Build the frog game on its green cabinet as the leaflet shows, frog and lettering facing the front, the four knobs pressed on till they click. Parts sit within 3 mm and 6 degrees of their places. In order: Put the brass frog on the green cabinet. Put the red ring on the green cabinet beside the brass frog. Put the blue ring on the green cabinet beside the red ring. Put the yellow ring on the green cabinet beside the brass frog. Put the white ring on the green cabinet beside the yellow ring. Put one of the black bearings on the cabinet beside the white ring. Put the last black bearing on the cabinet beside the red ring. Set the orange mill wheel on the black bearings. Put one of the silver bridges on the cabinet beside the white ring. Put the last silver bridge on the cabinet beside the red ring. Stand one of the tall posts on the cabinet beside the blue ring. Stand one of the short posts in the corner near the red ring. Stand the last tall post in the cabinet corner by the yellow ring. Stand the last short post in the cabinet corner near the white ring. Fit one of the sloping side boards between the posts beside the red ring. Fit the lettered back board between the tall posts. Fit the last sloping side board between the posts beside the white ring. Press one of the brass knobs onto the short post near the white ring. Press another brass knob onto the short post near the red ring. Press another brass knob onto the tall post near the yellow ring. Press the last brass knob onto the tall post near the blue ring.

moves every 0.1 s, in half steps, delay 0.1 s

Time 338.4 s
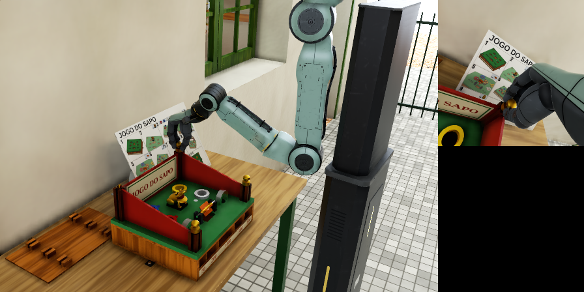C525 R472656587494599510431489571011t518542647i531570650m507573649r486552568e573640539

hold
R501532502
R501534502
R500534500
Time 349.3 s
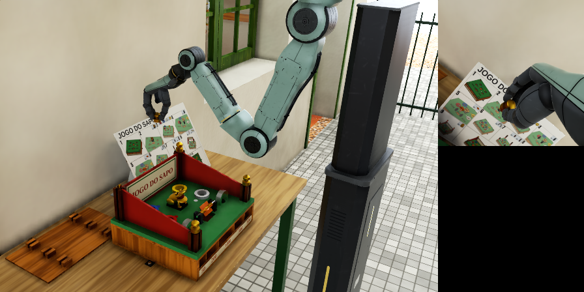C525 R451634599498600508411494546013t519539648i531571649m509571650r486552567e538635556

R469502374
R469502374498502499500
R470502375498504499500
R470502375498504499500
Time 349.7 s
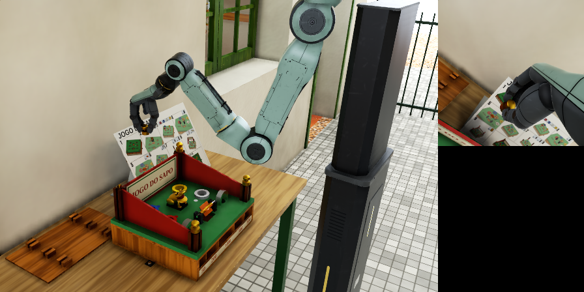C525 R444634570500600507413496549013t519539648i531571649m509571650r486552567e537636547

R469502374498504499500
R469500374498504499500
R470502375
R472518381498502499500
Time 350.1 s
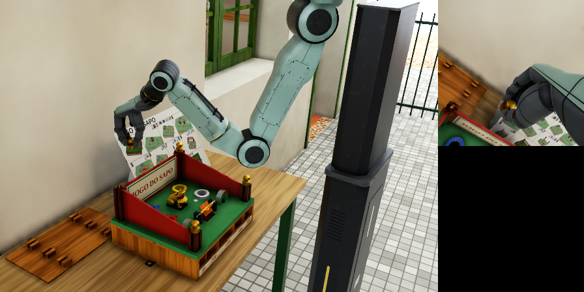C525 R437634542501600506415497552013t519539648i531571649m509571650r486552567e531634537

R474540391498504499500
R483558422498504499500
R491570461
R497566490
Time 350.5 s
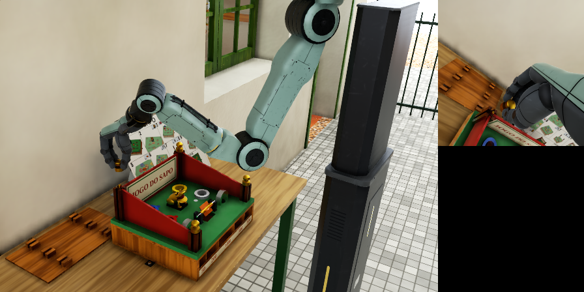C525 R433643521502600506416499554013t519539648i531571649m509571650r486552567e528632529

R501548502498500501500
R501526504
Rt501512497i498495499m499493497
Rt501510498i499496499
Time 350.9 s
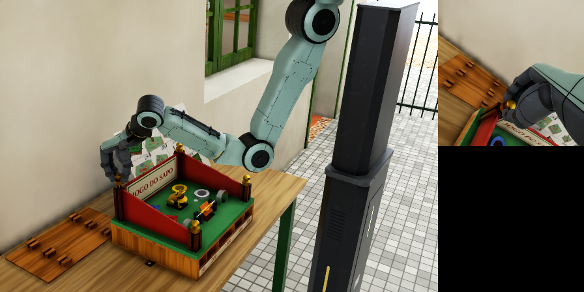C525 R432652521502600505416499554013t519539648i531571649m509571650r486552567e532634530

hold
Rt501510497i499495498m500494497
hold
R500502500502500501500
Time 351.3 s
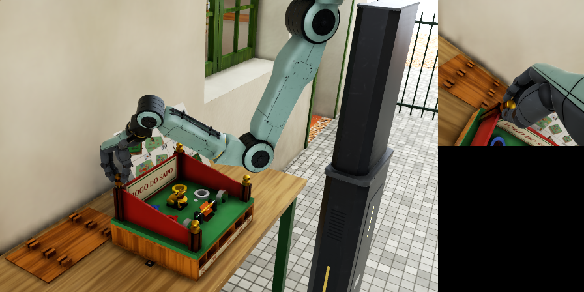C525 R432652521502600505416499554013t519539648i531571650m508571650r486552567e532634530

R501502496512500505500
R502502493517500508500
R501500496512500505500
hold
